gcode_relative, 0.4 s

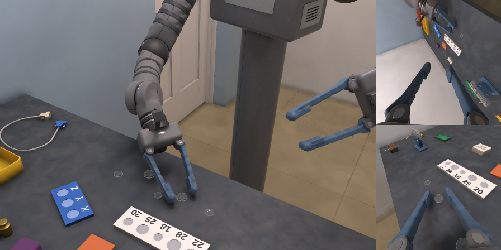R 567 216 820, 24 80 -55, 96 -29 0, 37. L 445 408 1026, 79 -48 -38, -3 59 -81, 44. Camera 970 661 1389, -58 -61 -55, -73 69 0

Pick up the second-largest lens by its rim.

T1 G91 G1 X0.0 Y0.0 Z0.0 A0.0 B0.0 C0.0 S26.8
